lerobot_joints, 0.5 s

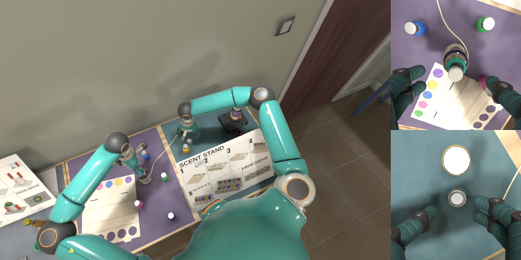R joints 117 50 -102 90 106 -68 15, 531 -118 61, 0 0 -100, 72 70 0, 44, tips 0 -31 146, 12 30 147, -12 30 147. L joints 104 64 -66 105 -80 97 -110, 477 167 176, 0 1 -100, -100 -8 0, 78, tips 0 48 146, 12 -47 146, -12 -47 147. Torso joints 435. Base. Camera 81 98 1022, 42 -24 -87, -54 -84 -3
{"right_j1.pos": 116.8, "right_j2.pos": 50.4, "right_j3.pos": -102.1, "right_j4.pos": 90.0, "right_j5.pos": 105.5, "right_j6.pos": -68.4, "right_j7.pos": 14.8, "right_grip.pos": 35, "right_thumb_x.pos": 0.0, "right_thumb_y.pos": -31.3, "right_thumb_z.pos": 145.6, "right_index_x.pos": 11.5, "right_index_y.pos": 29.9, "right_index_z.pos": 146.7, "right_middle_x.pos": -11.5, "right_middle_y.pos": 30.1, "right_middle_z.pos": 146.7, "left_j1.pos": 104.4, "left_j2.pos": 63.9, "left_j3.pos": -66.2, "left_j4.pos": 104.7, "left_j5.pos": -80.1, "left_j6.pos": 96.7, "left_j7.pos": -110.4, "left_grip.pos": 62, "left_thumb_x.pos": 0.0, "left_thumb_y.pos": 47.8, "left_thumb_z.pos": 145.7, "left_index_x.pos": 11.5, "left_index_y.pos": -46.8, "left_index_z.pos": 146.5, "left_middle_x.pos": -11.5, "left_middle_y.pos": -47.0, "left_middle_z.pos": 146.9, "t1.pos": 434.9, "forward.pos": 0.0, "left.pos": 0.0, "turn_left.pos": 0.0}

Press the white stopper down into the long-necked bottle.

{"right_j1.pos": 116.8, "right_j2.pos": 50.4, "right_j3.pos": -102.1, "right_j4.pos": 90.0, "right_j5.pos": 105.5, "right_j6.pos": -68.4, "right_j7.pos": 14.8, "right_grip.pos": 35, "right_thumb_x.pos": 0.0, "right_thumb_y.pos": -31.4, "right_thumb_z.pos": 145.5, "right_index_x.pos": 11.5, "right_index_y.pos": 29.6, "right_index_z.pos": 146.6, "right_middle_x.pos": -11.5, "right_middle_y.pos": 30.2, "right_middle_z.pos": 146.6, "left_j1.pos": 98.6, "left_j2.pos": 62.8, "left_j3.pos": -68.4, "left_j4.pos": 106.6, "left_j5.pos": -85.8, "left_j6.pos": 91.4, "left_j7.pos": -109.7, "left_grip.pos": 62, "left_thumb_x.pos": 0.0, "left_thumb_y.pos": 48.1, "left_thumb_z.pos": 145.7, "left_index_x.pos": 11.5, "left_index_y.pos": -46.5, "left_index_z.pos": 147.1, "left_middle_x.pos": -11.5, "left_middle_y.pos": -46.9, "left_middle_z.pos": 147.2, "t1.pos": 434.9, "forward.pos": 0.0, "left.pos": -0.2, "turn_left.pos": 0.0}
